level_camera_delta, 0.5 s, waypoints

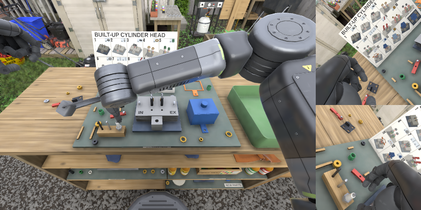R -144 358 285, 1 100 1, -49 0 87, 31, tips 15 24 124, 24 69 125, 7 69 125, -10 40 66, -21 39 59. L -332 175 295, -1 100 -1, -26 -1 -97, 17, tips 17 -24 106, 17 -70 108, 6 -44 74, -10 -40 66, -22 -39 59. Base. Head 0 45. Camera 495, 0 73 68, 100 0 0

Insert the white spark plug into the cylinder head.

R489519500500500501499t500500500m500500500r500500500l500500499 L501500500500500500501t500500500i500500500m500500500r500500500l500500500 B500500500
